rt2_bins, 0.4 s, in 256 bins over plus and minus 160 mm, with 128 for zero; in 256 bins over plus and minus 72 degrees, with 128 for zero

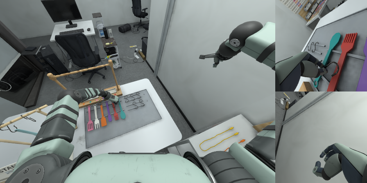R 562 -446 462, 2 -32 -95, 87 -46 17, 7, tips 15 25 90, 15 53 92, 6 36 62, -8 34 56. L 521 200 43, 0 1 -100, 2 100 1, 0, tips 13 -35 105, 14 -44 106, 5 -37 58, -9 -35 51. Base. Head 0 55. Camera 127 -1 807, 57 0 -82, 0 -100 0

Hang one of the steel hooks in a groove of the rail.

0 128 128 128 128 128 128 233 128 128 128 128 128 128 128 128 128 128 128 128 129 127 108 128 128 129 255 128 128 128 128 128 128 128 128 128 128 128 128 128 128 128 128 128
